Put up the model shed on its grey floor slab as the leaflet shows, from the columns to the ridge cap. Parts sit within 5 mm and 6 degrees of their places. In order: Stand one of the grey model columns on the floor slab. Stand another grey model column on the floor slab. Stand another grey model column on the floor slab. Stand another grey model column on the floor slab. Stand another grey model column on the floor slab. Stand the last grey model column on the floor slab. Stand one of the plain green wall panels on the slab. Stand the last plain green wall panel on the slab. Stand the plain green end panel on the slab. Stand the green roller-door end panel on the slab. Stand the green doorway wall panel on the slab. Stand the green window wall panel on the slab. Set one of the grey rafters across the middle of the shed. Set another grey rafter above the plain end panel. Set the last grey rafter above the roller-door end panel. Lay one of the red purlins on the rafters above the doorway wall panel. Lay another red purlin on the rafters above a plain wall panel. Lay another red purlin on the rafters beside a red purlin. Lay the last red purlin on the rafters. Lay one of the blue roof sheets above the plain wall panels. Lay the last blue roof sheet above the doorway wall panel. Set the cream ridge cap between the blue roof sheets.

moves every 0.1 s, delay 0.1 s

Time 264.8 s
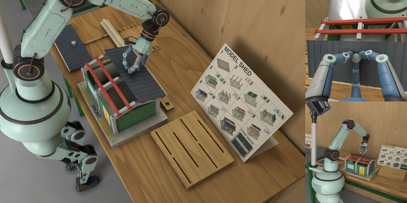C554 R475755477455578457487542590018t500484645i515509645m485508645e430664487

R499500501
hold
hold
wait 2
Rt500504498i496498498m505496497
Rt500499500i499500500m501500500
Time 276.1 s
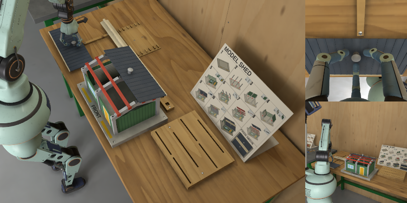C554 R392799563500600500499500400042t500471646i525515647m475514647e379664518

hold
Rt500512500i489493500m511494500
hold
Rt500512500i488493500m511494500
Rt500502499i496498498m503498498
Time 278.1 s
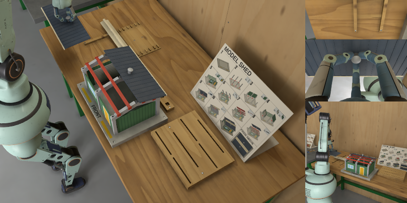C554 R396755559505600504499504400014t500485645i513507645m487507645e367648489

R528488467501500497500
R531493463501500497500
R534496460501500497500
R534497460
R534498458500500497500
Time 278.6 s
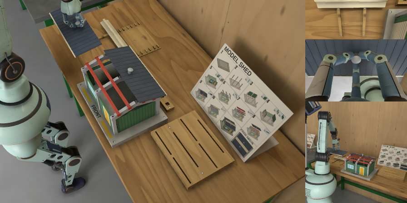C554 R412750540509599507500507400014t500485645i513507645m487507645e363645476

R532498458501500497500
R530498456501500497500
R528498455500500497500
R527498454500500496500
R524498453501500496500
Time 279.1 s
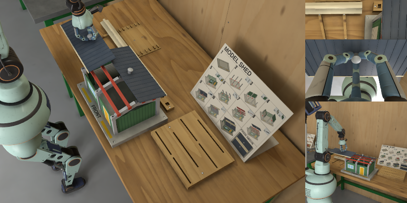C554 R429749517514599509500509400014t500485645i513507645m487507645e358644471

R522498451501500497500
R521498450500500497500
R519498450500500497500
R517498449500500497500t500508496i490493495
R516498449500500497500
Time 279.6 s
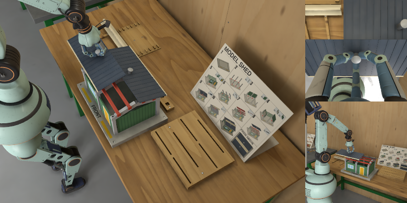C554 R440747491519597512501512401014t500485645i513507645m487507645e354643471

R515499449500500498500
R514500452500500498500
R513502458
R511505466
R508508477
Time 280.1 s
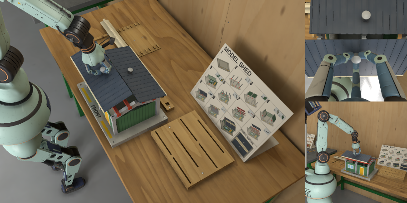C554 R448747467522596514502514401014t500485645i513507645m487507645e359644473

R504509489
R501507497
hold
R500501500
hold
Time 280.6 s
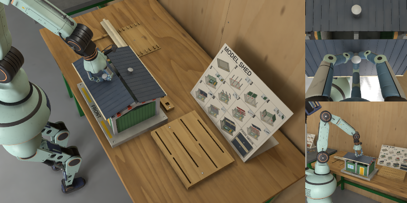C554 R449751462522597513502513401014t500485645i513507645m487507645e364644472

R500500500
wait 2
R501501500498500499500
R503503500496500498500
R503506500497500498500
R501509499
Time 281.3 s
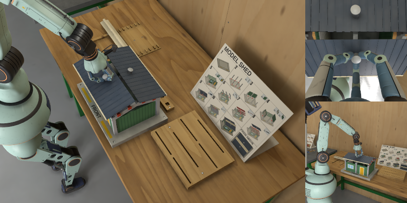C554 R450751462524597510502510401014t500485645i513507645m487507645e364644472

R500509499
R500508500
R500506500
R499504501
R498502502
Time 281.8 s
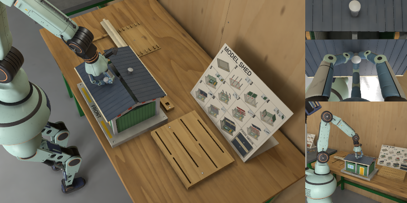C554 R450756462525596509502509400014t500485645i513507645m487507645e367645472

R498501503
R499501503
R499500502501500500500
R500501500502500501500
R500501499502500501500
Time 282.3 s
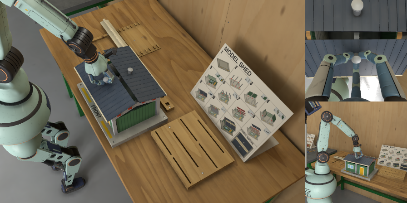C554 R450757463525596510502510400014t500485645i513507646m487507645e366645472

R501501499
R501500499501500501500
R500500499
hold
hold
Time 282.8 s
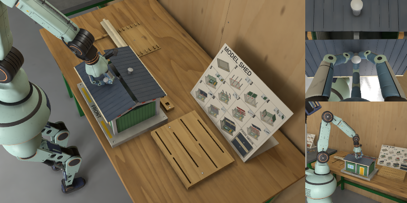C554 R450757463523597512502512401014t500485645i513507646m487507645e368645471

hold
Rm509494495
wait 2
Rt500504498i495496497m505497498
Rt500501500i499500500m501500500
Rt500498500i502501500m498501500
Rt500496500i504502500m497502500
Rt500489500i511506500m491506500
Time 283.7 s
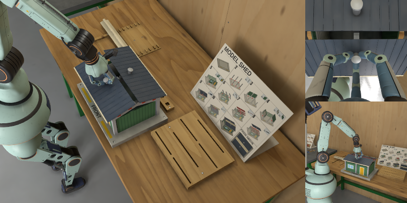C554 R450757463523597512501512401016t500484645i514508646m486508646e368645471

Rt500487501i512507501m490506501
Rt500492501i508505501m493504501
Rm496502501
hold
Rm498501501
Rt500500501m498502501
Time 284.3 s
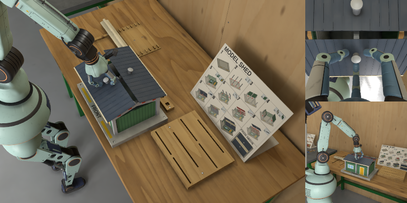C554 R450757463523597512501512401041t500472647i525514647m476514647e368645471

Rm497502501
hold
R500498499t500499500
R498492499
R498485499t500503499i497499499m503498499
R499480500t500508498i492495497m509495497
R500480507499499500500t500502500i498499500m503498499
